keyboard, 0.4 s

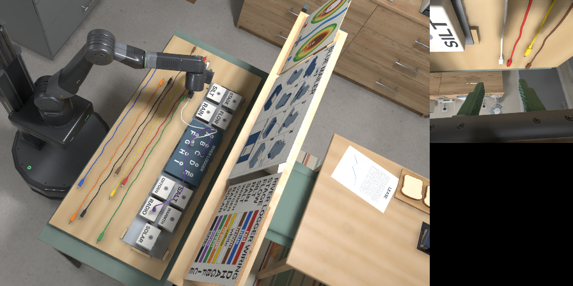R 192 1542 1043, 23 66 71, -95 0 31, 55. Base. Camera 1667, 14 90 40, 99 -16 0

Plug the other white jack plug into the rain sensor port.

> d9 f37 w36 i5 e3 l1
